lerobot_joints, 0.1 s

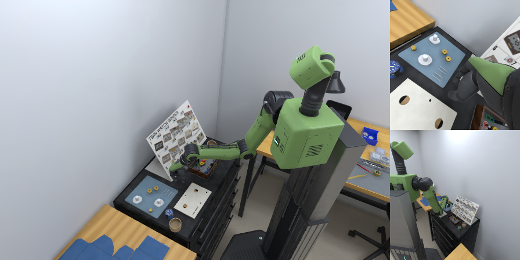R joints 8 11 95 -81 38, 491 -249 964, -14 19 -97, 79 -57 -22, 15, tips 15 26 125, 15 68 125, 6 44 74, -10 40 66. Torso joints 926. Base. Camera 629 695 2147, -17 -74 -66, -98 21 2
{"j1.pos": 7.7, "j2.pos": 11.4, "j3.pos": 94.9, "j4.pos": -81.2, "j5.pos": 37.9, "grip.pos": 16, "thumb_x.pos": 15.0, "thumb_y.pos": 25.8, "thumb_z.pos": 124.6, "index_x.pos": 15.0, "index_y.pos": 67.8, "index_z.pos": 125.5, "middle_x.pos": 6.4, "middle_y.pos": 43.5, "middle_z.pos": 74.3, "ring_x.pos": -10.1, "ring_y.pos": 40.0, "ring_z.pos": 66.2, "t1.pos": 926.0, "forward.pos": 0.0, "left.pos": 0.0, "turn_left.pos": 0.0}

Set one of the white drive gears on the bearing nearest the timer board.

{"j1.pos": 10.7, "j2.pos": 9.0, "j3.pos": 90.5, "j4.pos": -75.8, "j5.pos": 29.7, "grip.pos": 15, "thumb_x.pos": 14.8, "thumb_y.pos": 25.7, "thumb_z.pos": 124.4, "index_x.pos": 14.8, "index_y.pos": 67.8, "index_z.pos": 125.2, "middle_x.pos": 6.2, "middle_y.pos": 43.7, "middle_z.pos": 74.2, "ring_x.pos": -10.1, "ring_y.pos": 40.2, "ring_z.pos": 66.0, "t1.pos": 926.0, "forward.pos": 0.1, "left.pos": 0.0, "turn_left.pos": 0.0}
